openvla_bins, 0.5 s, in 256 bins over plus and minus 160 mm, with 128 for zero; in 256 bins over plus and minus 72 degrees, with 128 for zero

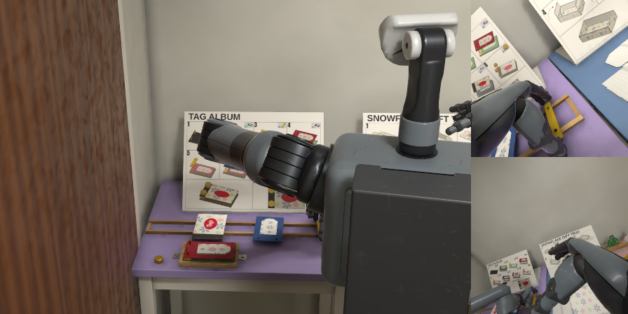R 503 -82 1534, -79 33 51, 39 -38 84, 96, tips 17 -13 122, 29 106 123, 6 107 125, -18 107 121. L 240 194 1881, 3 90 43, -5 43 -90, 88, tips 16 5 123, 28 -99 125, 6 -99 125, -13 -40 67. Base. Camera 1787, -1 -91 -42

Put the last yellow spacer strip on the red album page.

128 128 128 128 128 128 255 128 128 128 128 128 128 128 128 128 128 128 128 128 128 128 128 128 128 179 128 122 128 127 138 128 128 137 128 128 128 128 128 128 128
